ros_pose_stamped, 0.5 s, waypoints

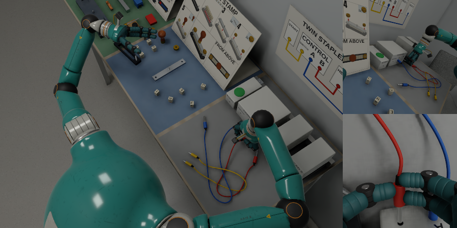R 531 -97 36, 1 22 -98, 12 97 22, 5, tips 0 -13 129, 12 7 130, -12 10 131. L 463 375 252, 45 -89 -7, -81 -44 39, 126, tips 0 75 145, 12 -74 147, -12 -74 147. Base. Camera 16 -400 1310, 26 40 -88, 76 -65 -7
right_pose: {position: {x: 0.5312, y: -0.0966, z: 0.0357}, orientation: {x: -0.061, y: -0.992, z: -0.109, w: 0.001}}
right_gripper: {position: 0.0045}
right_thumb: {thumb_x: 0.0000, thumb_y: -0.0129, thumb_z: 0.1294}
right_index: {index_x: 0.0115, index_y: 0.0072, index_z: 0.1304}
right_middle: {middle_x: -0.0115, middle_y: 0.0102, middle_z: 0.1307}
left_pose: {position: {x: 0.4633, y: 0.3752, z: 0.2518}, orientation: {x: 0.687, y: -0.251, z: 0.498, w: 0.466}}
left_gripper: {position: 0.1261}
left_thumb: {thumb_x: 0.0000, thumb_y: 0.0751, thumb_z: 0.1454}
left_index: {index_x: 0.0115, index_y: -0.0741, index_z: 0.1465}
left_middle: {middle_x: -0.0115, middle_y: -0.0741, middle_z: 0.1465}
base: {forward: 0.0000, left: 0.0000, turn_left: 0.000}

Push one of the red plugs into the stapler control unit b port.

right_pose: {position: {x: 0.5483, y: -0.0981, z: 0.0297}, orientation: {x: -0.061, y: -0.992, z: -0.109, w: 0.001}}
right_gripper: {position: 0.0000}
right_thumb: {thumb_x: 0.0000, thumb_y: 0.0050, thumb_z: 0.1163}
right_index: {index_x: 0.0115, index_y: -0.0070, index_z: 0.1212}
right_middle: {middle_x: -0.0115, middle_y: -0.0057, middle_z: 0.1207}
base: {forward: 0.0006, left: 0.0002, turn_left: 0.000}
